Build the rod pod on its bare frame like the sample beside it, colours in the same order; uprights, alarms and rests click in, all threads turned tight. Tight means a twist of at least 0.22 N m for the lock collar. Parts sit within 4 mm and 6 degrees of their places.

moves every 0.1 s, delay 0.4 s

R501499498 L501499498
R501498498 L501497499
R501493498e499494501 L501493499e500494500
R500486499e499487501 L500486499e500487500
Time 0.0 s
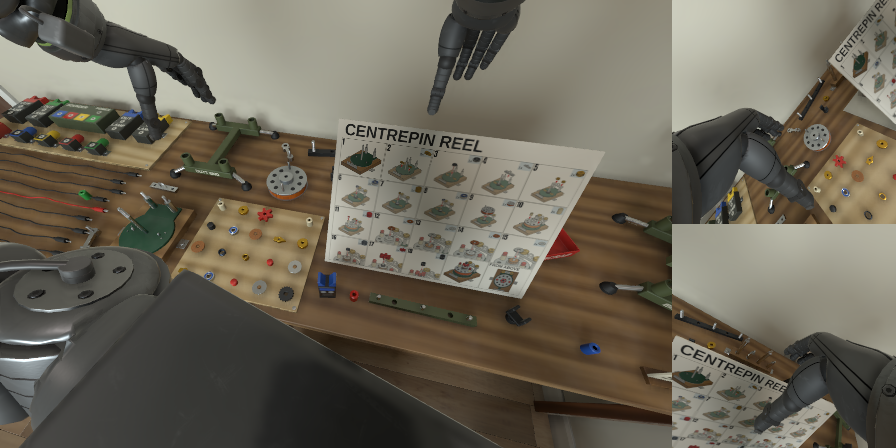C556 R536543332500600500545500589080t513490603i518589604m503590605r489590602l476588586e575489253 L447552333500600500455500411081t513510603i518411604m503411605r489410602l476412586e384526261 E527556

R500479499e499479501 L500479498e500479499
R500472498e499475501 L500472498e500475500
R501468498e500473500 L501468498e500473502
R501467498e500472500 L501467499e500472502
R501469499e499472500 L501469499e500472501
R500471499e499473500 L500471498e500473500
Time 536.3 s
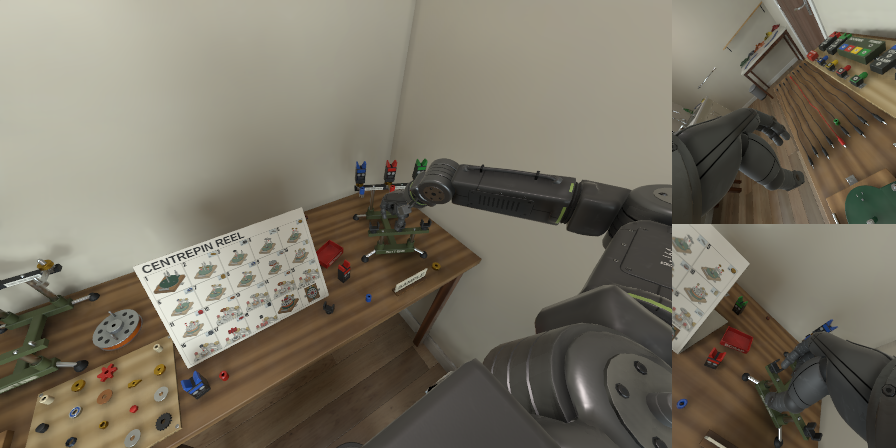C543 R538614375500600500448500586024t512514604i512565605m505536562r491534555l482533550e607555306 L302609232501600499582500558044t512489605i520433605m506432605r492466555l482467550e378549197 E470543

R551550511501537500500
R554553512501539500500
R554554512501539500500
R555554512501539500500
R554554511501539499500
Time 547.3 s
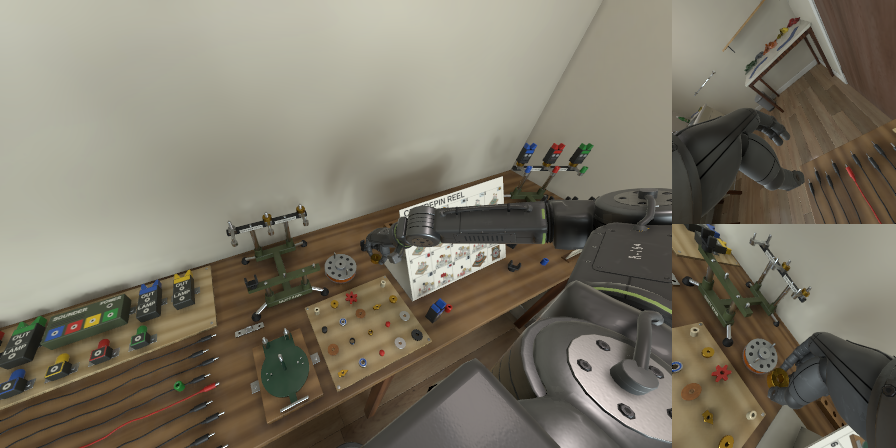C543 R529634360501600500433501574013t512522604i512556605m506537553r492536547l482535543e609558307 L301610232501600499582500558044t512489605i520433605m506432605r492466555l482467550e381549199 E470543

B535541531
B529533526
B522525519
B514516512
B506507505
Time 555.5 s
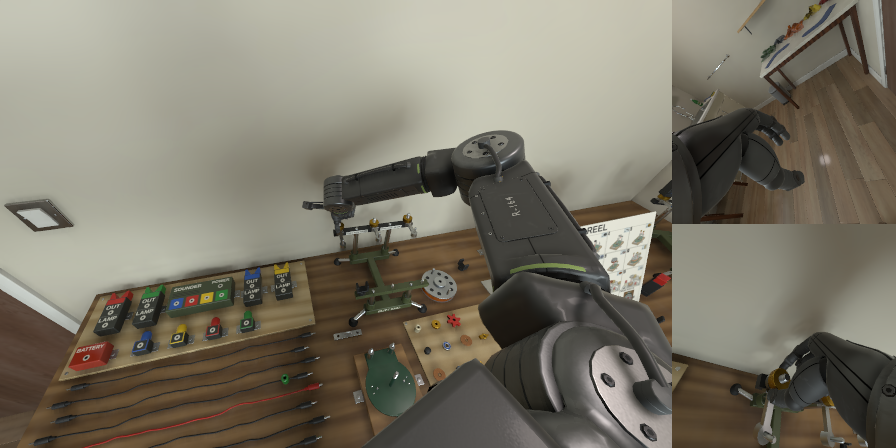C543 R504630387500600495507505600017t512519604i513559605m506537553r492536547l482535543e562552335 L302609231501600499582500558044t512489605i520433605m506432605r492466555l482467550e379549197 E470543

R501498501501448504500m500499504
R502499501501448504500m500499503r500500502l500500503
R501499500500443504500m500500502r500500503
R500499499500445505500i499500500r500500502
R499498498500461505500m500500501r500500502
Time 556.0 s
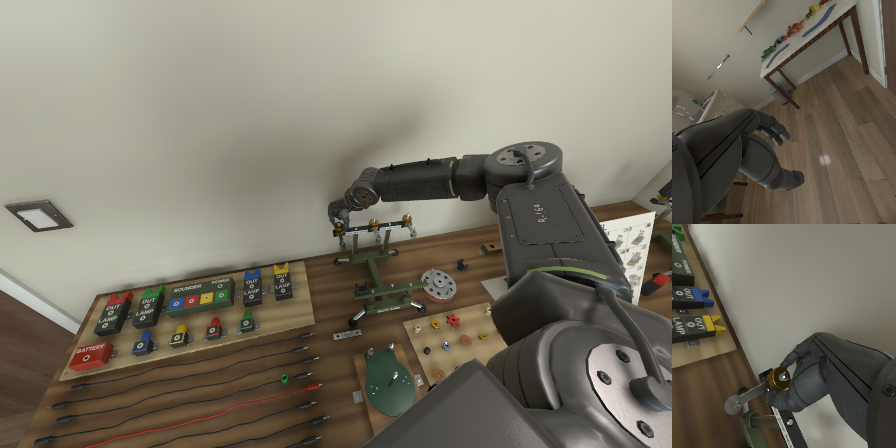C543 R504631387502600495428505569020t513516604i513562605m506537559r492535551l482533547e574554331 L302609231501600499582500558044t512489605i520433605m506432605r492466555l482467550e378549197 E470543

Rl500500501
R500499498501493501500
Rr500499501
hold
hold
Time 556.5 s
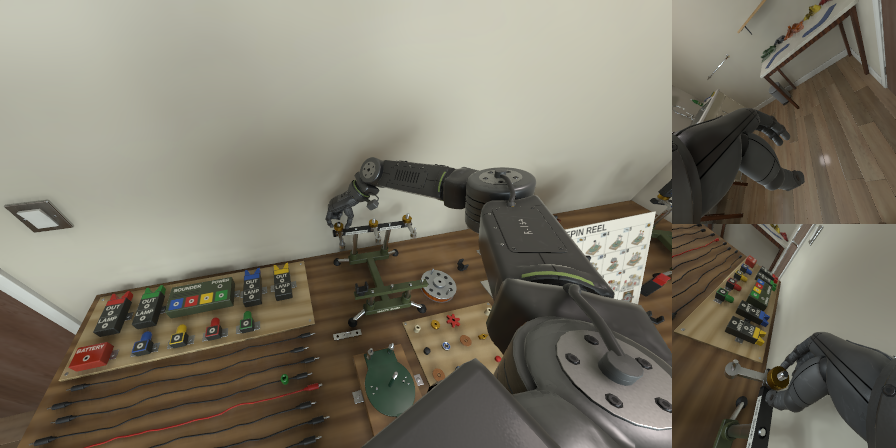C543 R504630387500600496400500508020t513516604i512562605m506536562r492534554l482533549e569565332 L302609231500600499582500558044t512489605i520433605m506432605r492466555l482467550e378549197 E470543

hold
R501499500
R502499500
R502499500
hold
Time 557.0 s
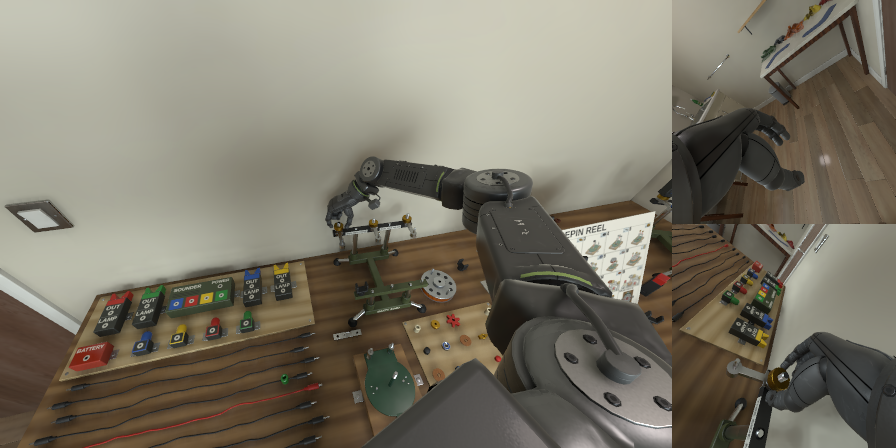C543 R503630387500600496400500505020t513516604i512562605m506536562r492534556l482533550e568565333 L302609231500600499582500558044t512489605i520433605m506432605r492466555l482467550e378549197 E470543

hold
R501499499501501500500t500502500i500499500
R501499498502501500500t500505500i500495500
R501498498503502500500
R500498497503505500500t500504500i500495500
R501499498502521499500t500504500i501500500e513489497
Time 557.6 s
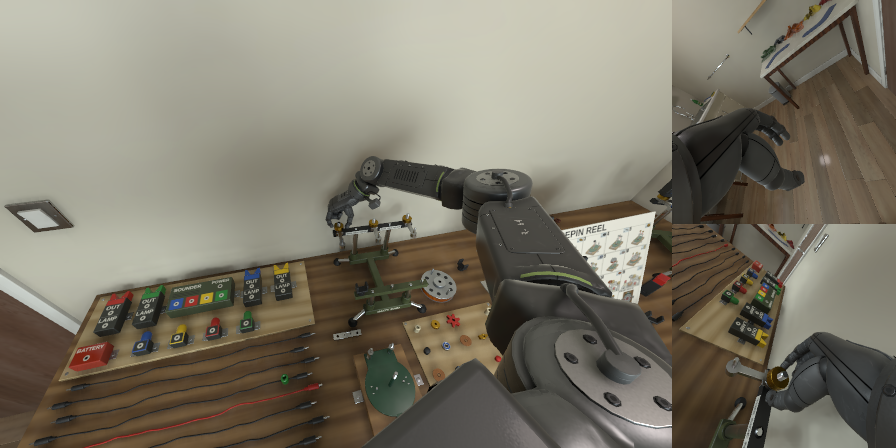C543 R504630387500600496400500505020t513516604i512562605m506536562r492534556l482533550e568565333 L302609231500600499582500558044t512489605i520433605m506432605r492466555l482467550e378549197 E470543

R501499498501539499500t500501500i501499500
R501499499501550500500t501507498i501492498r500500499l501500499
R501499498501551501500t502513497i502485496m500500498r500500497l501500498
R500499497500549502500t502517495i502481494m500500497e502482500 Le499500503
R500499498500549502500i502483495r500500497l500500498
